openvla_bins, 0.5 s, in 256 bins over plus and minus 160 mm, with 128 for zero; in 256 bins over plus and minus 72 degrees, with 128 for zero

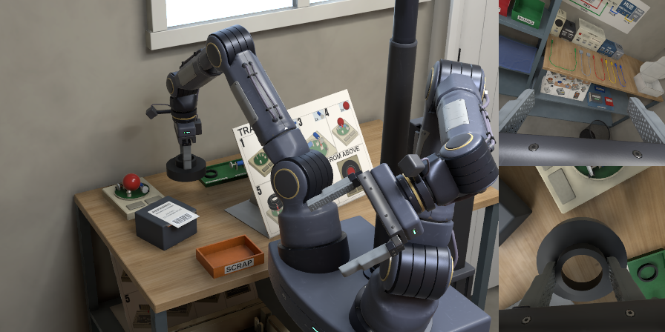R -175 -19 2284, 0 89 46, -19 -45 87, 58. L 120 101 1216, -88 47 8, -35 -75 57, 110. Base. Camera 1172, 0 -89 -46

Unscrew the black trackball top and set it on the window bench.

149 181 154 128 138 132 112 128 128 128 128 128 128 255 128 128 128
